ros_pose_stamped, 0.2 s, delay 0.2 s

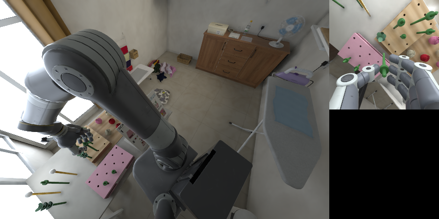R 454 296 1066, 1 0 -100, 85 -53 1, 21, tips 0 -23 176, 30 20 177, 0 21 178, -30 19 177. Base. Camera -9 106 1696, 41 -40 -82, -70 -71 0
pose: {position: {x: 0.4543, y: 0.2958, z: 1.0661}, orientation: {x: 0.874, y: 0.486, z: 0.005, w: 0.001}}
gripper: {position: 0.0207}
thumb: {thumb_x: 0.0000, thumb_y: -0.0229, thumb_z: 0.1756}
index: {index_x: 0.0303, index_y: 0.0200, index_z: 0.1774}
middle: {middle_x: 0.0000, middle_y: 0.0211, middle_z: 0.1782}
ring: {ring_x: -0.0303, ring_y: 0.0194, ring_z: 0.1773}
base: {forward: 0.0000, left: 0.0000, turn_left: 0.000}

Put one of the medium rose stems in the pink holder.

pose: {position: {x: 0.3609, y: 0.3192, z: 1.0441}, orientation: {x: 0.874, y: 0.486, z: 0.002, w: 0.000}}
gripper: {position: 0.0051}
thumb: {thumb_x: 0.0000, thumb_y: -0.0211, thumb_z: 0.1752}
index: {index_x: 0.0303, index_y: 0.0201, index_z: 0.1773}
middle: {middle_x: 0.0000, middle_y: 0.0182, middle_z: 0.1772}
ring: {ring_x: -0.0303, ring_y: 0.0195, ring_z: 0.1773}
